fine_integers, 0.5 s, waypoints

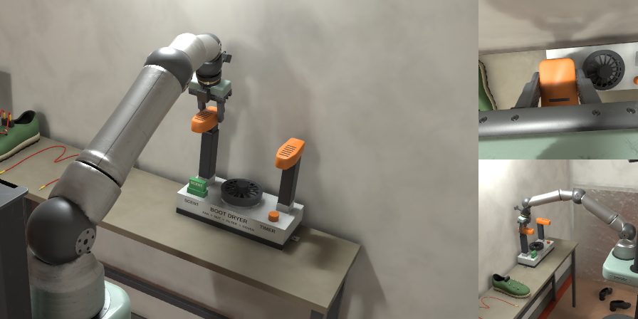R 777 90 293, 30 1 -96, 0 -100 -1, 46. Base. Camera -631 -595 975, 82 34 -46, 43 -90 10
77679,9009,29255,-31005,10,-4691,4604,0,0,0

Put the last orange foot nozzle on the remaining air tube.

77658,8996,28027,-31012,-132,-4667,3627,-3,-63,0
